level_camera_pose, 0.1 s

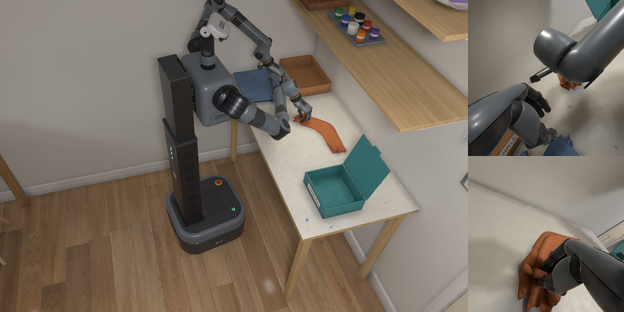R 430 1461 1620, -1 100 0, 89 1 -45, 1, tips 16 38 124, 24 56 124, 6 54 125, -13 49 121. L 275 1340 1765, 0 100 0, -99 0 16, 32, tips 17 -22 124, 26 -71 125, 6 -71 124, -15 -71 121. Base. Camera 1482, 2 74 67, 100 -2 0
R607865655499600500589501455001t500500500i500500500m500500500r500500500 L569835691500600500401500516032t500500500i500500500m500500500r500500500 B500500500

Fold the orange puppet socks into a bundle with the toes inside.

R609861654499600500589501454000t507542476i498476489m500486493r501499501
